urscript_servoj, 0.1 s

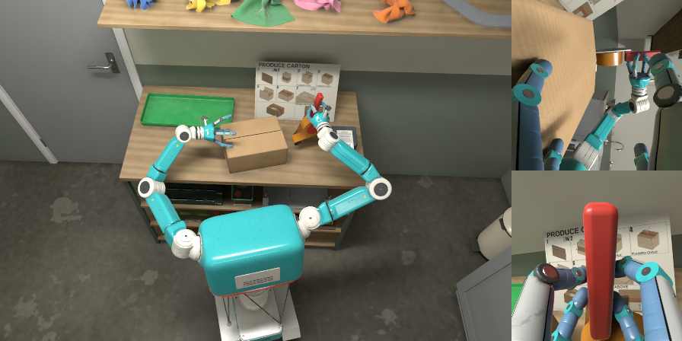R joints 125 109 -75 123 -120 54 27, 526 -398 281, 99 -2 -10, -10 -53 -85, 27, tips 0 -17 120, 23 0 122, 0 24 122, -18 0 123. L joints 91 44 -36 85 -55 55 11, 534 -6 193, 0 -98 -20, 70 -14 70, 124, tips 0 72 124, 64 0 126, 0 -65 126, -73 0 123. Torso joints 191. Base. Camera -605 119 1642, 53 -11 -84, -21 -98 0
servoj([2.1860, 1.9083, -1.3129, 2.1384, -2.0887, 0.9422, 0.4751]) # right
rq_move(200) # right
set_thumb([0.000, -0.017, 0.120]) # right
set_index([0.023, 0.000, 0.122]) # right
set_middle([0.000, 0.024, 0.122]) # right
set_ring([-0.018, 0.000, 0.123]) # right
servoj([1.5906, 0.7742, -0.6220, 1.4808, -0.9616, 0.9615, 0.1952]) # left
rq_move(4) # left
set_thumb([0.000, 0.072, 0.124]) # left
set_index([0.064, 0.000, 0.126]) # left
set_middle([0.000, -0.065, 0.126]) # left
set_ring([-0.073, 0.000, 0.123]) # left
set_torso([0.191])
set_base([0.000, 0.000, 0.0000])

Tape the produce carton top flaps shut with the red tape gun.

servoj([2.1623, 1.9253, -1.3093, 2.1611, -2.2151, 0.8558, 0.5579]) # right
rq_move(230) # right
set_thumb([0.000, 0.009, 0.102]) # right
set_index([-0.019, 0.000, 0.088]) # right
set_middle([-0.001, -0.017, 0.090]) # right
set_ring([0.022, 0.000, 0.085]) # right
servoj([1.5851, 0.7702, -0.6281, 1.4799, -0.9646, 0.9642, 0.1931]) # left
rq_move(0) # left
set_thumb([0.000, 0.073, 0.124]) # left
set_index([0.080, 0.000, 0.119]) # left
set_middle([0.000, -0.081, 0.119]) # left
set_ring([-0.073, 0.000, 0.124]) # left
